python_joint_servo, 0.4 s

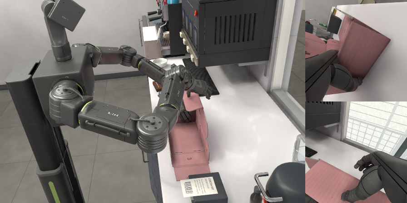R joints 77 33 -75 106 52 -63 82, 557 7 1106, 1 48 -88, 100 4 4, 60, tips 14 4 105, 18 75 106, 3 79 105, -10 77 102, -23 79 90. L joints 62 48 -86 96 87 -34 -62, 523 122 902, 41 -2 -91, 5 100 0, 5, tips 12 -34 103, 18 -51 104, 4 -52 105, -10 -52 102, -23 -54 91. Torso joints 798. Base. Camera 315 -1042 1725, 4 86 -51, 99 -10 -8
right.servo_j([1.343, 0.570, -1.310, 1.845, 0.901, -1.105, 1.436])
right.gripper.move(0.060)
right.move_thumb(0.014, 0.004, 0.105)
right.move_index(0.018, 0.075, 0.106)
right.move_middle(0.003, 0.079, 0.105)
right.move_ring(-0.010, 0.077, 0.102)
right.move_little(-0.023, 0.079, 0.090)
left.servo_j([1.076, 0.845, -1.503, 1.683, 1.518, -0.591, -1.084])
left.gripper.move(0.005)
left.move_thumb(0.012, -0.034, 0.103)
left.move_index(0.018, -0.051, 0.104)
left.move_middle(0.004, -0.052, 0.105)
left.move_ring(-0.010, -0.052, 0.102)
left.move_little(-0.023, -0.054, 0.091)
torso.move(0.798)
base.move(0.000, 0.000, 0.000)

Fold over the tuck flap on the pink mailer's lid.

right.servo_j([1.319, 0.556, -1.321, 1.805, 0.916, -1.092, 1.415])
right.gripper.move(0.018)
right.move_thumb(0.013, 0.022, 0.102)
right.move_index(0.018, 0.063, 0.105)
right.move_middle(0.004, 0.066, 0.104)
right.move_ring(-0.010, 0.070, 0.102)
right.move_little(-0.023, 0.074, 0.092)
left.servo_j([1.055, 0.837, -1.505, 1.658, 1.529, -0.570, -1.126])
left.gripper.move(0.000)
left.move_thumb(0.014, -0.044, 0.100)
left.move_index(0.017, -0.048, 0.103)
left.move_middle(0.004, -0.049, 0.104)
left.move_ring(-0.010, -0.050, 0.102)
torso.move(0.797)
